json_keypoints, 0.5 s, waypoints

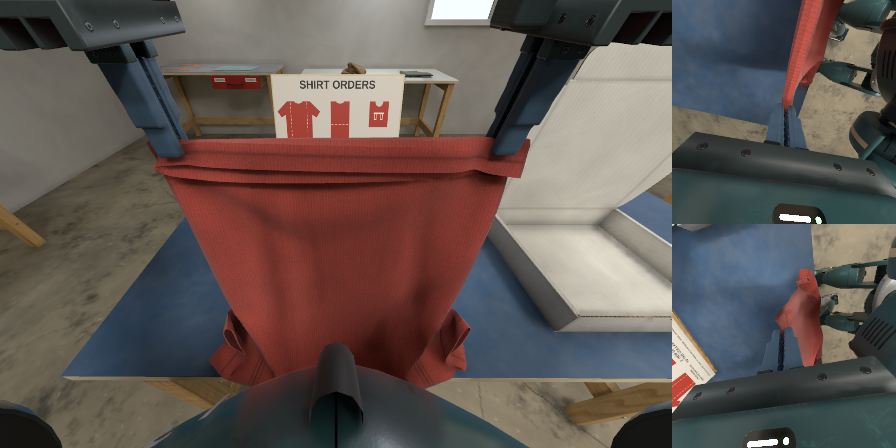R 321 -156 347, 5 0 -100, -100 0 -5, 4. L 321 156 344, 4 0 -100, -100 0 -4, 3. Base. Head 0 42. Camera 113 0 426, 74 0 -67, 0 -100 0
{"right": {"points": [314.2, -155.3, 466.5, 332.7, -155.7, 347.3, 308.5, -155.8, 346.0]}, "left": {"points": [315.8, 155.0, 463.8, 308.9, 155.5, 343.4, 332.4, 155.6, 344.4]}, "base": [0.0, 0.0, 0.000], "head": [0.001, 0.733]}

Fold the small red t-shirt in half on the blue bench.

{"right": {"points": [353.1, -155.3, 433.9, 367.8, -155.7, 314.3, 345.9, -155.7, 313.6]}, "left": {"points": [353.5, 154.9, 430.5, 346.1, 155.4, 310.3, 366.8, 155.5, 310.8]}, "base": [-0.2, 0.0, 0.000], "head": [0.001, 0.734]}
